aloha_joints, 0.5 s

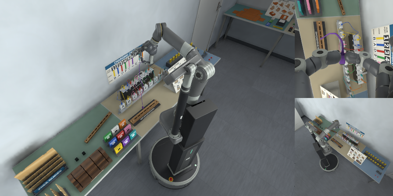R joints -24 -14 -10 93 -11 101 -31, 429 180 633, 17 43 -88, 95 18 27, 5, tips 0 -17 158, 30 95 176, 0 11 161, -30 95 176. Torso joints 797. Base. Camera -527 623 1442, 58 -29 -76, -45 -89 0
[-0.417, -0.243, -0.174, 1.628, -0.195, 1.763, -0.533, 0.03, 0.000, -0.017, 0.158, 0.030, 0.095, 0.176, 0.000, 0.011, 0.161, -0.030, 0.095, 0.176, 0.797, 0.000, 0.000, 0.000]

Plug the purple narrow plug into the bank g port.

[-0.222, -0.298, -0.216, 1.700, -0.415, 1.875, -0.180, 0.00, 0.000, -0.007, 0.152, 0.030, 0.094, 0.176, 0.000, -0.005, 0.151, -0.030, 0.095, 0.177, 0.797, 0.000, 0.000, 0.000]
